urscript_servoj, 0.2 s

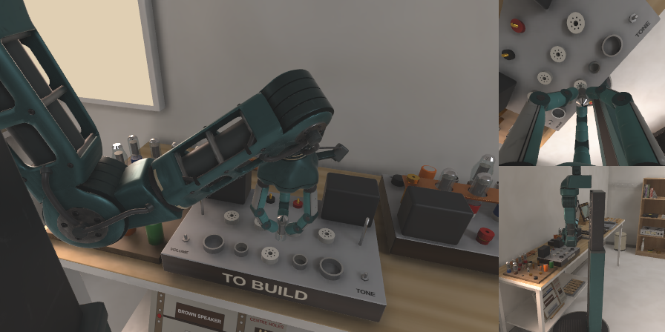R joints 96 9 115 41 -107 123, 113 -347 149, 1 0 -100, -93 36 -1, 15, tips 0 -15 152, 14 8 152, -14 8 152. Torso joints 762. Base. Camera -251 -203 497, 83 -19 -52, -21 -98 2
servoj([1.6767, 0.1497, 2.0096, 0.7132, -1.8610, 2.1458])
rq_move(229)
set_thumb([0.000, -0.015, 0.152])
set_index([0.014, 0.008, 0.152])
set_middle([-0.014, 0.008, 0.152])
set_torso([0.762])
set_base([0.000, 0.000, 0.0000])

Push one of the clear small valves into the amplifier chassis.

servoj([1.7069, 0.1956, 1.8972, 0.6804, -1.7946, 2.1202])
rq_move(255)
set_thumb([0.000, -0.002, 0.145])
set_index([-0.004, -0.002, 0.141])
set_middle([0.004, -0.002, 0.141])
set_base([0.000, 0.000, -0.0001])
